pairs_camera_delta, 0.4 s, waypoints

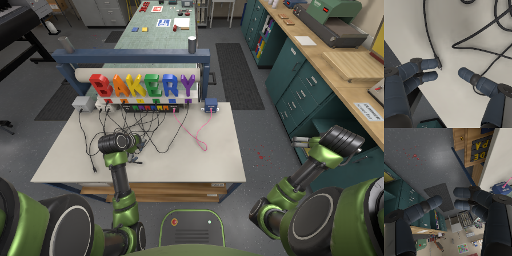R 485 73 662, -11 9 99, -98 -19 -10, 18, tips 0 -18 130, 12 17 130, -12 17 130. L -284 137 763, -10 58 81, 46 -69 55, 32, tips 0 25 129, 12 -24 131, -12 -24 131. Base. Head 0 55. Camera 760, 0 -57 -82

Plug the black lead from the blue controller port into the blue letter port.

R: position x=+0 y=+0 z=+0 rotation rx=+0.0 ry=+0.1 rz=+0.0 grip=+1 thumb thumb_x=+0 thumb_y=+0 thumb_z=+0 index index_x=+0 index_y=+1 index_z=+0 middle middle_x=+0 middle_y=+1 middle_z=+0 | L: position x=-6 y=+38 z=+4 rotation rx=+0.6 ry=-6.3 rz=-24.8 grip=+1 thumb thumb_x=+0 thumb_y=+0 thumb_z=+0 index index_x=+0 index_y=+0 index_z=+0 middle middle_x=+0 middle_y=+0 middle_z=+0 | base forward=+0 left=+0 turn_left=+0.0
